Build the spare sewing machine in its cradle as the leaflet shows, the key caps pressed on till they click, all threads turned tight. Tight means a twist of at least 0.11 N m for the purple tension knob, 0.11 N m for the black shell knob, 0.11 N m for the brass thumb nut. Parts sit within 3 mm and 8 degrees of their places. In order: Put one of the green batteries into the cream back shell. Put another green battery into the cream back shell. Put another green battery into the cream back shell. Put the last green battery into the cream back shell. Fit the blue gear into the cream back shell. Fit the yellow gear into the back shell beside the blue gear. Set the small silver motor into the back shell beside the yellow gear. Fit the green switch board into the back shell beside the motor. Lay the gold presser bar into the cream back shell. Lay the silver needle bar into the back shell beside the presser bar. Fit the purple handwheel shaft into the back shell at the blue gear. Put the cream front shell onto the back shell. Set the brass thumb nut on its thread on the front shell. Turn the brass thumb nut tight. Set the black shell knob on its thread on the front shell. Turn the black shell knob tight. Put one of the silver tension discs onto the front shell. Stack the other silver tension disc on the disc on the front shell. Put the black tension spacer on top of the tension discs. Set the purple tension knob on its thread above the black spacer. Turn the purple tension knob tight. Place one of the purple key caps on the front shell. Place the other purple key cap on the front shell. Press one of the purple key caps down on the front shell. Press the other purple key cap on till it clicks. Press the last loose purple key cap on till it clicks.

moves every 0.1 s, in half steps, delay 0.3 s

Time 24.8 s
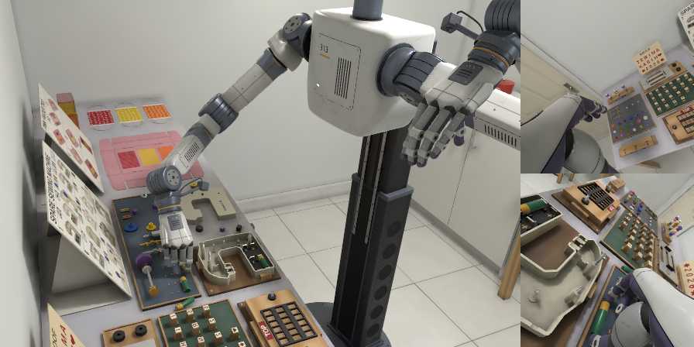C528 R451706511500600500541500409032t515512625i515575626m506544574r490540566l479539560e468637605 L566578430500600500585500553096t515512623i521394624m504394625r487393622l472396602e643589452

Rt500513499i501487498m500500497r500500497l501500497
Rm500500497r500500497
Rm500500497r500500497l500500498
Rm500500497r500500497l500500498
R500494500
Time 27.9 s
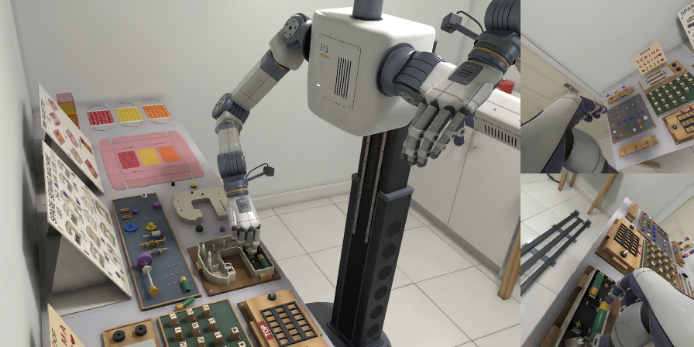C528 R494699522500600500537500407030t515514625i515573625m506545563r490542556l478542551e476644625 L567578430500600500585500553096t515512623i521394624m504394625r487393622l472396602e643589452

hold
R500500500
hold
Ri502489498r500501500
Rt501506499i501495499
R500498500t500499500i499500500r500499500
Rt500497500i499502500r500499500
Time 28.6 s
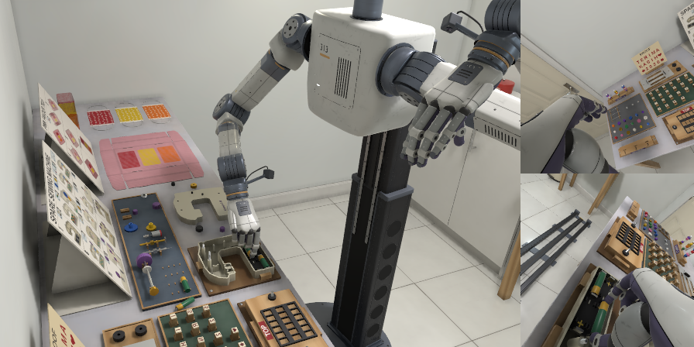C528 R494700522500600500537500407030t515514625i515573626m506545563r490542556l478542551e477644625 L567578430500600500585500553096t515512623i521394624m504394625r487393622l472396602e643589452

R500496500t500496500i500504500
R500492500t500495500i501508500m500499503r500499502l500499502
R500484500t500499500m500499507r500499503l501498505
R500484500t500502500i500504500m500498507r500499507l500499504
Rm500500506
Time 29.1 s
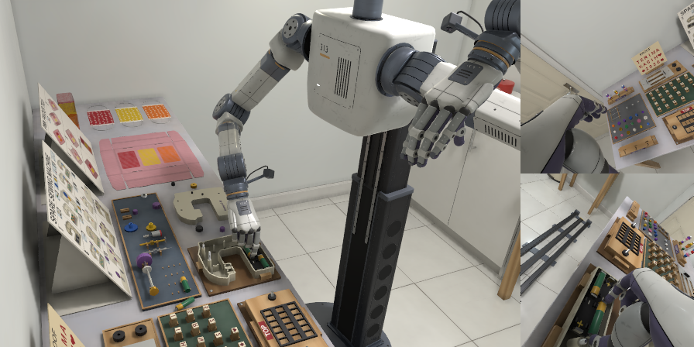C528 R494699522500600500537500407037t515510624i515579626m506544564r490541557l478541551e476644625 L567578430500600500585500553096t515512623i521394624m504394625r487393622l472396602e643589452

Rm500500504r500500504l500500502
Ri500499500m500501503r500500502
Rr500500502
R499496498m500500501r500500502l500500502
R495480494500504500500
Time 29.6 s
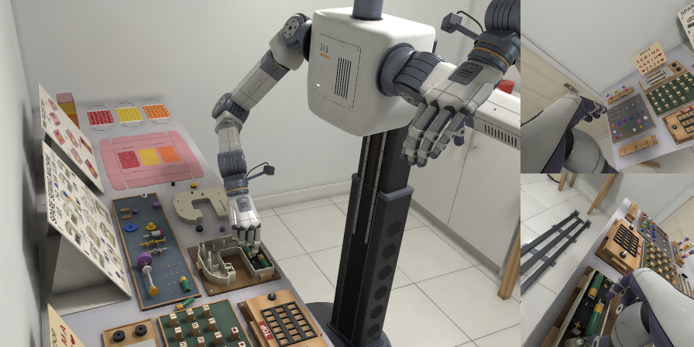C528 R494697522500600500537500407036t515512624i515582626m506544573r490540564l478540556e476644625 L567578430500600500585500553096t515512623i521394624m504394625r487393622l472396602e643589452

R487466484500508500500
R470462464500518500500l501500501
R455468447500530500500
R446480438500552500500
R443490437500568500500l500499501
R440496432500576500500
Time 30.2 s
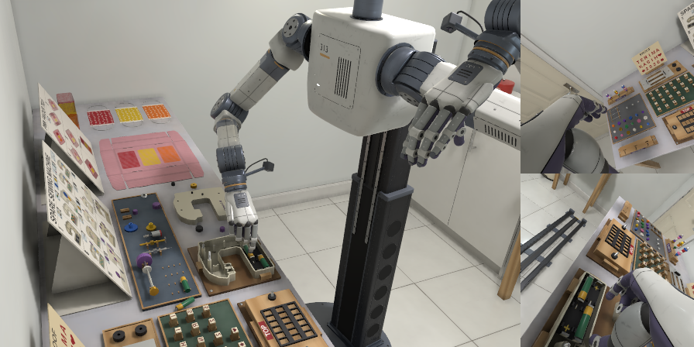C528 R490691517500600500529500404036t515512624i515582626m506543574r490540566l479540558e475644620 L567578430500600500585500553096t515512623i521394624m504394625r487393622l472396602e643589452

R435500426500578500500
R432500420501578502500
R432504420501578502500
R435510426501570502500
R441518434499560503500
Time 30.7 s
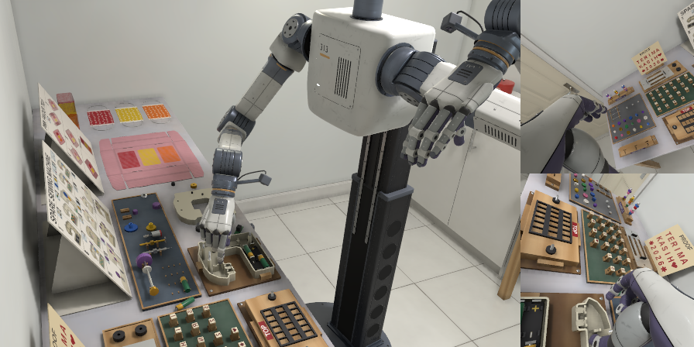C528 R475689500501600500470500404036t514512624i515582626m506543574r490540566l479539559e484650603 L567578430500600500585500553096t515512623i521394624m504394625r487393622l472396602e643589452

R447534440499544503500e512480418
R454544445499528503500e486466429
R462542457501518502500e474462446
R472530472501512502500e476470463
R486516487e488484481
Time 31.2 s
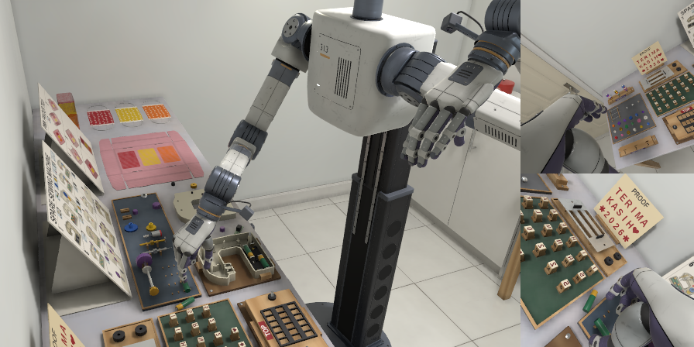C528 R460694483501600500428501431036t514512624i515582626m506543574r490540566l479539559e489647581 L567578430500600500585500553096t515512623i521394624m504394625r487393622l472396602e643589452

hold
R500500500
hold
hold
R503512496500502500500e498498496
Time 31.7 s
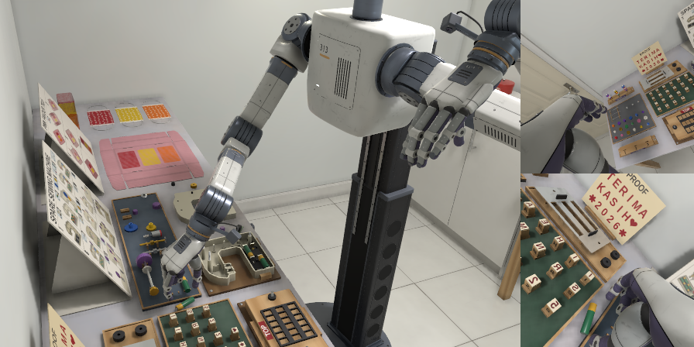C528 R456699477500600500423500436036t514512624i515582626m506543574r490540566l479539559e486643576 L567578430500600500585500553096t515512623i521394624m504394625r487393622l472396602e643589452

R505528493e497492490
R507538492498502501500e494488488
R504538495e492488488
R501526497500502500500e491490491
R500514500e495494496
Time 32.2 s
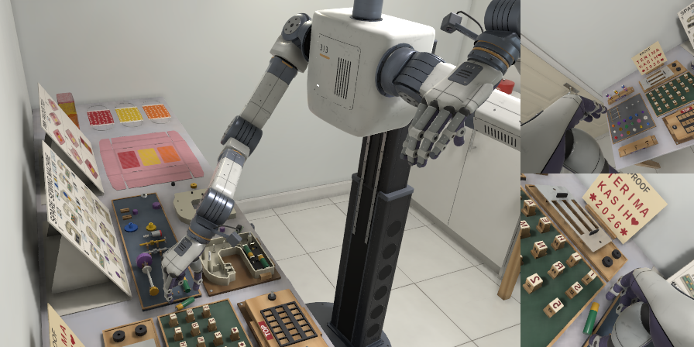C528 R456703477500600500422500437036t514512624i515582626m506543574r490540566l479539559e486642574 L566578430500600500585500553096t515512623i521394624m504394625r487393622l472396602e643589452

Rt502501500
Rt503501500
hold
R499510503t504502501
R499504503
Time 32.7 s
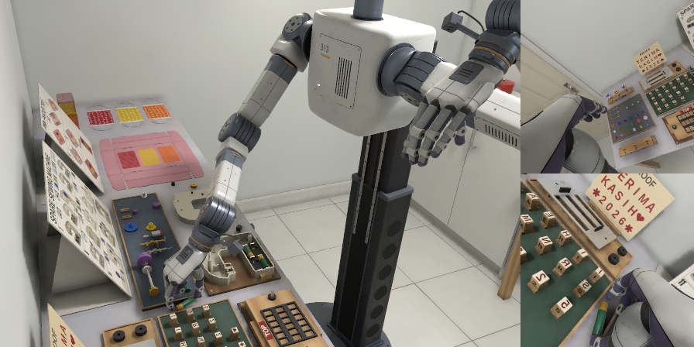C528 R457706476500600500422500438036t513511624i515582626m506543574r490540566l479539559e484640572 L567578430500600500585500553096t515512623i521394624m504394625r487393622l472396602e643589452

R499500503t504502501e490498507
R500500500t504502500e488494504
R503500496t504502500e491492500
R503500496e495494498
Rt499500500e497498499
